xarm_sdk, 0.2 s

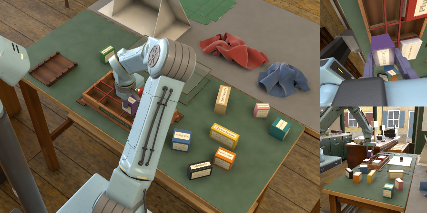R 426 287 131, 0 0 -100, 100 -2 0, 40. Base. Camera -264 -338 1219, 53 37 -76, 60 -80 3
arm.set_servo_cartesian([426.1, 286.7, 131.0, 179.7, 0.2, 89.0])
arm.set_gripper_position(478)
base.move(0.0, 0.0, 0.0)

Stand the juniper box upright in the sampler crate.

arm.set_servo_cartesian([424.3, 290.9, 124.4, 179.7, 0.1, 89.1])
arm.set_gripper_position(364)
base.move(0.0, -0.2, 0.0)
